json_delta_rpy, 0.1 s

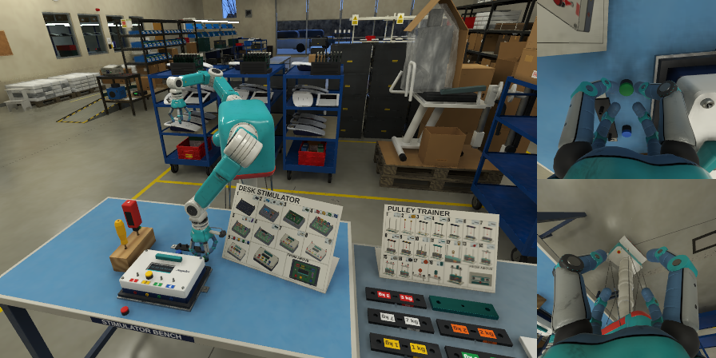R 359 -360 322, -1 0 -100, -100 -1 1, 72, tips 0 -43 123, 43 0 123, 0 43 123, -43 0 123. L 215 519 34, 0 -1 -100, -34 94 -1, 31, tips 0 22 122, 22 0 122, 0 -22 121, -22 0 121. Base. Camera 82 1439 800, -12 -88 -45, -99 15 -2

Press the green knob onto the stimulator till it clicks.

{"left": {"position": {"x": 0.2, "y": -0.3, "z": -5.8}, "grip": 0.29, "thumb": {"thumb_x": 0.0, "thumb_y": 0.9, "thumb_z": 0.8}}}
